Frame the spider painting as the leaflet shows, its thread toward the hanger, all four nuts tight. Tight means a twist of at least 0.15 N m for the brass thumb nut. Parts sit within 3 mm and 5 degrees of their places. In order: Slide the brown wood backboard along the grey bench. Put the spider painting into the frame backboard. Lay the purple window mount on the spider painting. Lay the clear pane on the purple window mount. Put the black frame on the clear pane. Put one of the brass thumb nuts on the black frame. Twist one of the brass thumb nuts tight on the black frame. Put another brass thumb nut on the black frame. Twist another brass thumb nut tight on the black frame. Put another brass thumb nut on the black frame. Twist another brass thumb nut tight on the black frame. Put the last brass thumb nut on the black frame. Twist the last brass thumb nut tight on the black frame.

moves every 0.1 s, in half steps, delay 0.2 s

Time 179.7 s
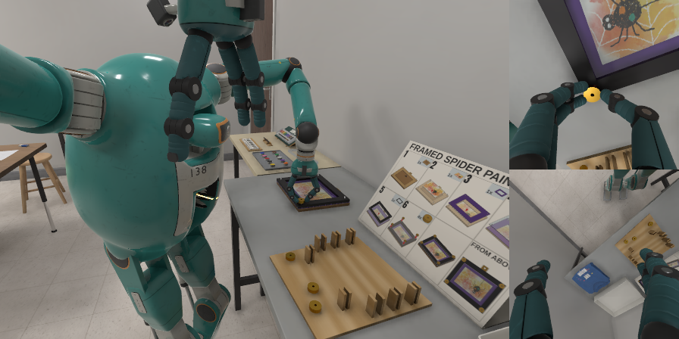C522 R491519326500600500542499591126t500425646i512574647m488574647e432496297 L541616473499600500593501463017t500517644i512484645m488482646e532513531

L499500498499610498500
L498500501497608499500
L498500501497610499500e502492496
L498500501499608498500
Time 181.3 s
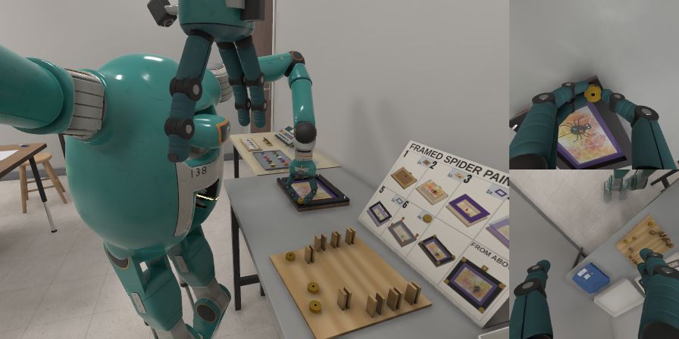C522 R491519326500600500542500591126t500425646i512574647m488574647e432496297 L540616473499600499411500546017t500518645i512484646m488483646e534507527

L501502502497610499500e505490492
L501500502499602498500
L500500500499564498500
L500498500500524500500
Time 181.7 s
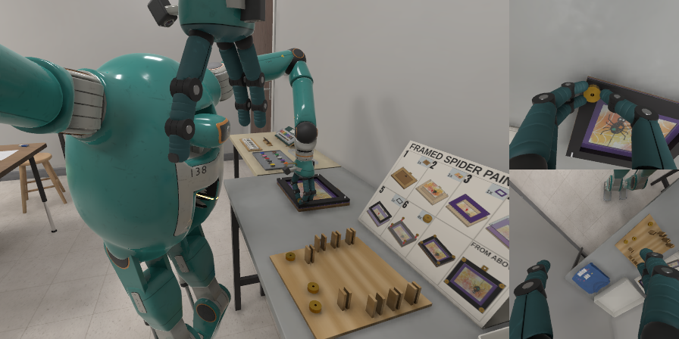C522 R491520326500600501542500591126t500425646i512574647m488574647e432496297 L540617473498600499470501595017t500517644i512484646m488482646e535505525

hold
hold
L499500498500498500500t500494498i500504498m500506498
Lt500498500i500501500m500502500
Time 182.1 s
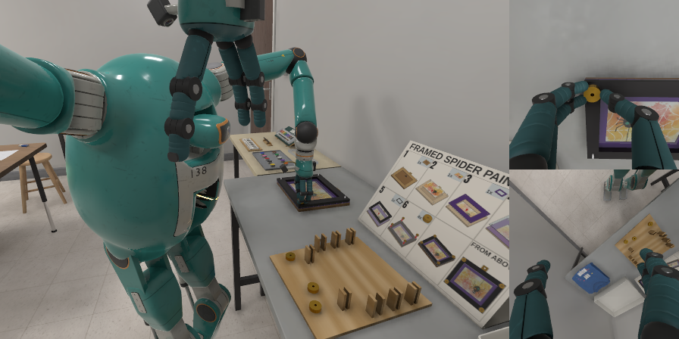C522 R491519326500600500542499591126t500425646i512574647m488574647e432496297 L540616473498600499480501598017t500517644i512484646m488482646e535505525

L500498500500496500500t500501500i500499500m500499500
L500498500500492500500t500502500i500498500m500498500
L500498500500474500500t500502500i500497500m500497500
L499496498501450502500
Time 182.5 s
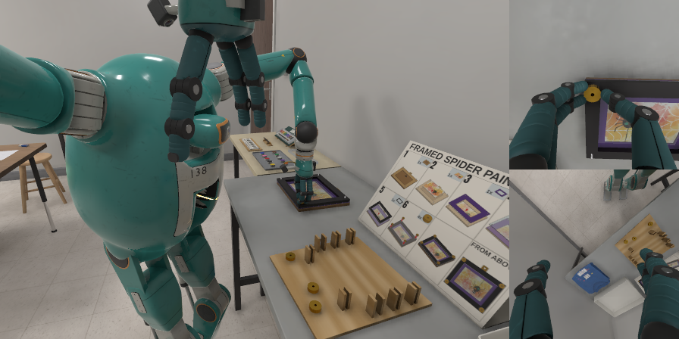C522 R491519326500600500542499591126t500425646i512574647m488574647e432496297 L540616473498600499477501597020t500519644i512482646m488480646e535505525

L499496498503420501500m500499500e498502504
L499496498503394501500t500501500i500497500
L501498497501384502500t500502500m500499500e498504504
L499500498502382503500t500503501
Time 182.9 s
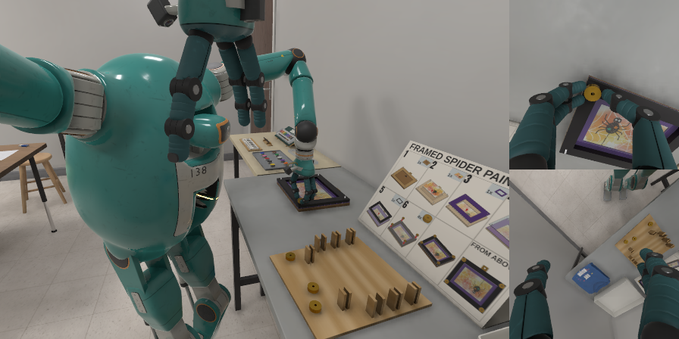C522 R491519326500600500542499591126t500425646i512574647m488574647e432496297 L540615472499600499429500571024t500520644i512480646m488479646e534505526

L501500497502384503500
L502500499502382503500
L503500501501382502500e498504504
L502500499503380501500t500501500
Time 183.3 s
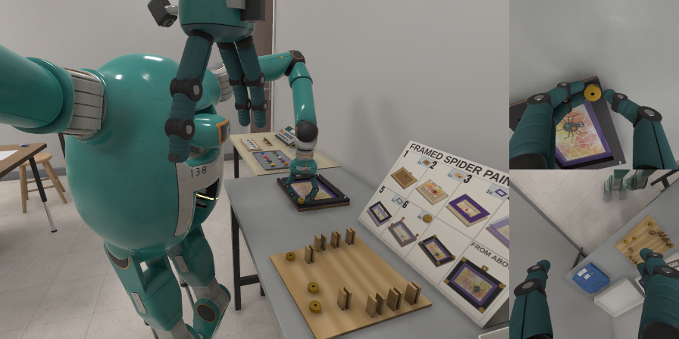C522 R491519326500600500542499591126t500425646i512574647m488574647e432496297 L540615472498600499400498491028t500523645i512478646m488478646e534507527

L503500498504382502500
L502500499502382503500
L503500501501382502500e496504505
L503500501501382502500
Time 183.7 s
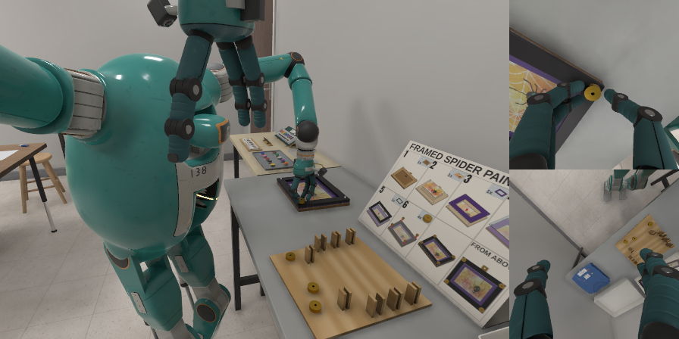C522 R491519326500600500542499591126t500425646i512574647m488574647e432496297 L541615472498600499444498417029t500524645i512478646m488478646e533509529

L504500500502382503500
L501502502502382503500e499506503
L501500502504382502500
L501500502504382502500
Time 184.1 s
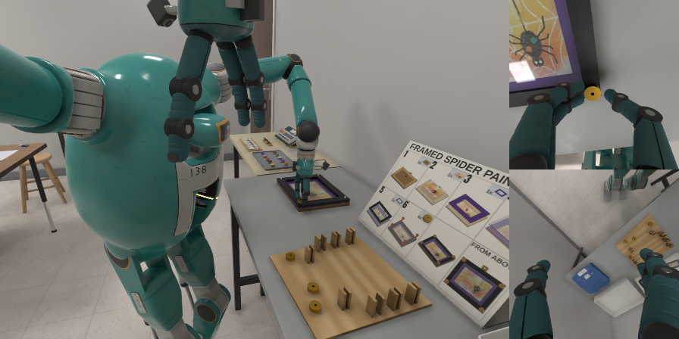C522 R491519326500600501542499591126t500425646i512574647m488574647e432496297 L541615472498600498528499404029t500524645i512478646m488478646e533510530

L502498503502382503500
L500500504501382502500e494502506
L499500503503382501500
L500500500502382503500
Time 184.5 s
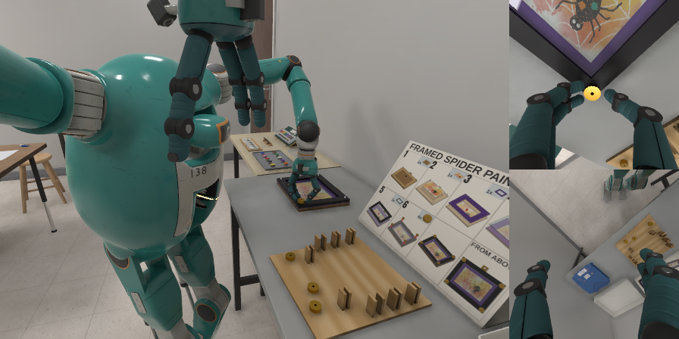C522 R491519326500600500542499591126t500425646i512574647m488574647e432496297 L541615473498600498591501459029t500524645i512478646m488478646e532511531

L498502501502382503500
L499500503502382503500e498502504
L498502501502382503500
L498504501502380503500
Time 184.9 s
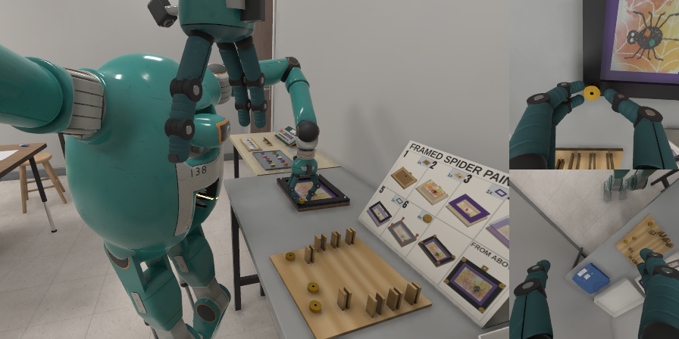C522 R491519326500600500542499591126t500425646i512574647m488574647e432496297 L541615473498600499590502544029t500524645i512478646m488478646e531512532

L497504499504380502500e499506503
L497504499504390502500
L498504501501432502500
hold
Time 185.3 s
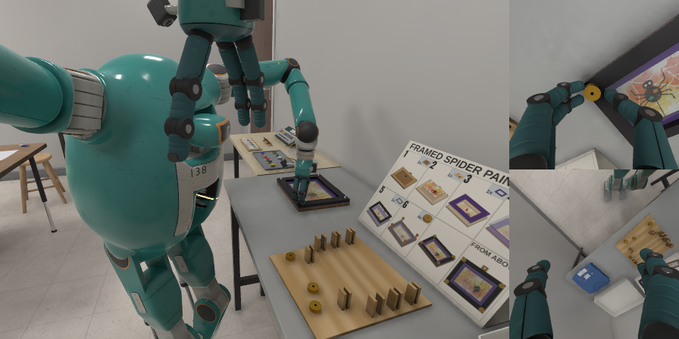C522 R491519326500600500542499591126t500425646i512574647m488574647e432496297 L541616473499600499525501597029t500524645i512478646m488478646e531514533

L502498499500496500500
hold
hold
hold
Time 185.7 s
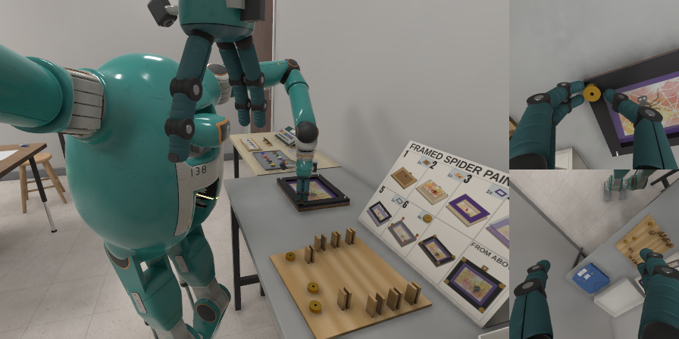C522 R491519326500600500542499591126t500425646i512574647m488574647e432496297 L541616473498600499514501599029t500524645i512478646m488478646e531514533

Lt500496499i500503499m500503499
L500502500t500497500i500503500m500503500
Lt500496500i500504500m500504500
Lt500496501i500503501m500503501
Lt500496500i500504500m500504500
Lt500496500i500499500m500504500
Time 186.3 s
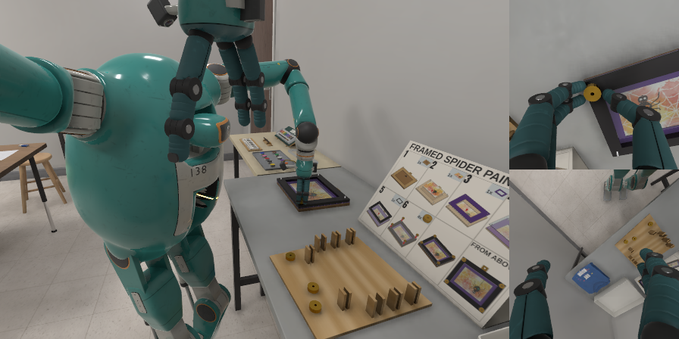C522 R491519326500600500542499591126t500425646i512574647m488574647e432496297 L541616473498600499514501599022t500520645i512481646m488481646e531514533

Lt500498499i500502499m500502499
Lt500494497i500506498m500504498
Lt500492496i500508497m500506497
L500500500499504498500t500494497i500506498m500505498
L500500500499526498500t500494498i500506498
L500498500499554498500
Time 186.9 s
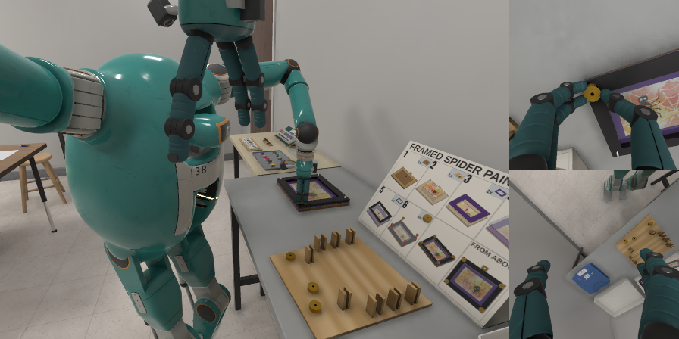C522 R491519326500600500542499591126t500425646i512574647m488574647e432496297 L541617473499600499515501599017t500517645i512482646m488483646e531514533

L501498502499582498500m500505499e502492496
L501500502499600498500t500493498
L502500499499608498500
L502498499497608499500t500492497i500507498m500506498e505492492
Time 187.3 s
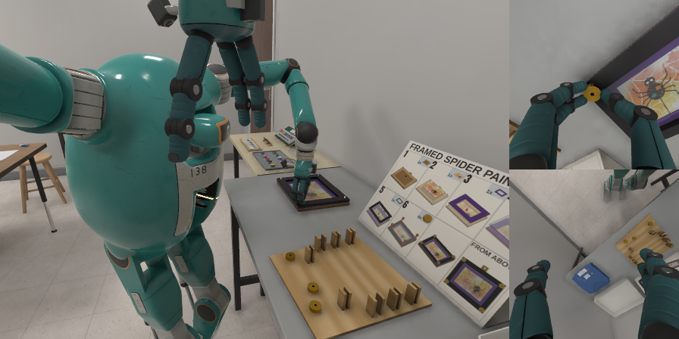C522 R491519326500600500542499591126t500425646i512574647m488574647e432496297 L541617473499600499565502576017t500517645i512482646m488483646e531513532

L502498499497608499500t500491497i500508498m500507498
L502500499498610497500
L502500499498610497500
L499498498499610498500i500509497m500508497e505492492
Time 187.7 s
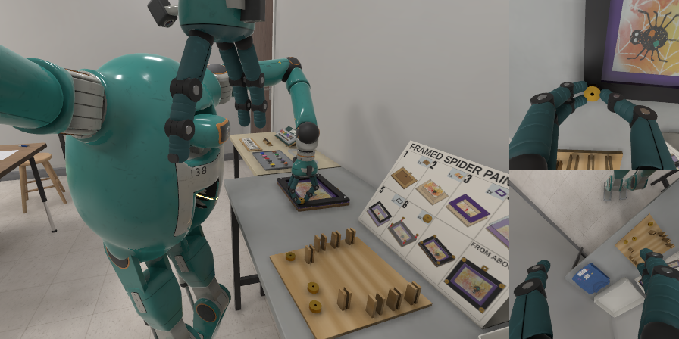C522 R491519326500600500542499591126t500425646i512574647m488574647e432496297 L541617473498600499600502506017t500517645i512482646m488483646e532512531

L499498498499608498500
L499500498497608499500
L499500498497610499500e505492492
L499498498496610498500
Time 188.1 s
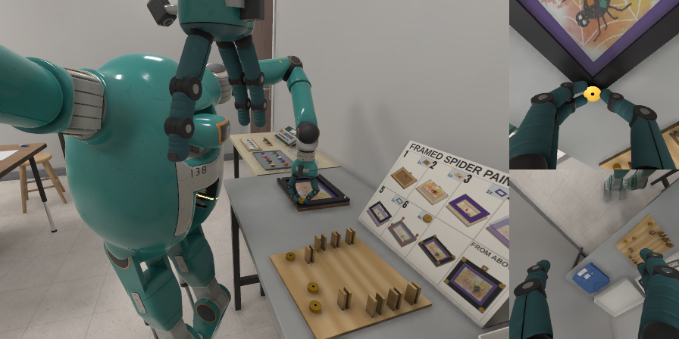C522 R491519326500600500542499591126t500425646i512574647m488574647e432496297 L541617473498600499573501432017t500517645i512483646m488483646e533512530

L499498498498610497500
L499498498498608497500
L499500498497610499500e505490492
L497500499497610499500
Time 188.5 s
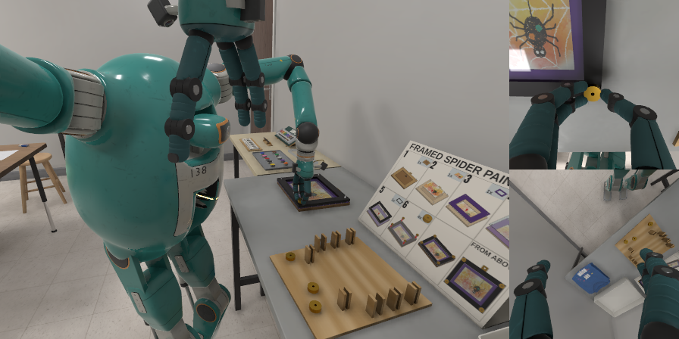C522 R491519326500600500542499591126t500425646i512574647m488574647e432496297 L541617472498600500501500400017t500517645i512483646m488484646e534510529

L497498499499608498500
L498498501499608498500
L498498501497610499500e501488495
L498498501497610499500
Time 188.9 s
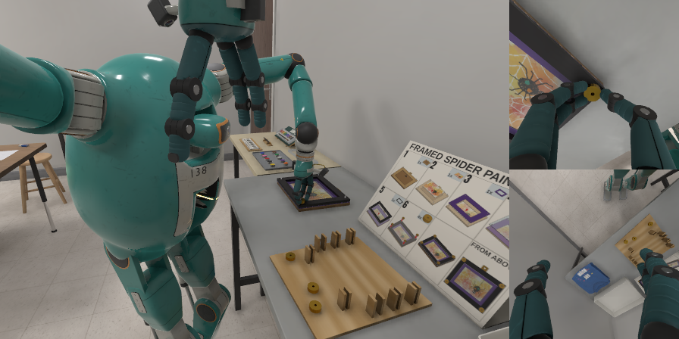C522 R491519326500600500542500591126t500425646i512574647m488574647e432496297 L540617472498600500428499430017t500517645i512483646m488484646e534509527

L500498500496608498500
L498500501497608499500e503490493
L498498501499610498500
L500498500499610498500
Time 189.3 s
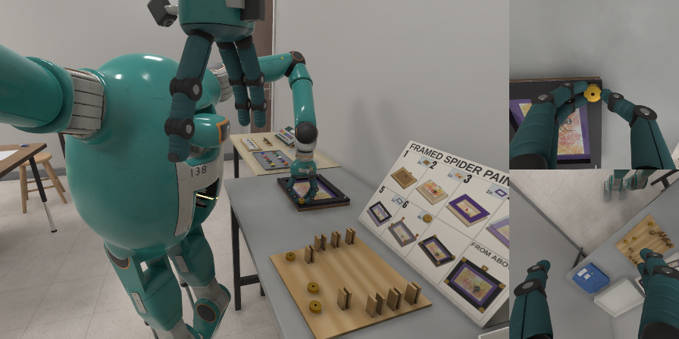C522 R491519326500600500542500591126t500425646i512574647m488574647e432496297 L540617473499600499400499504017t500517645i512483646m488484646e535507526

L500498500497610499500
L500498500497608499500e503488493
L501498502498608497500
L501498502499602498500
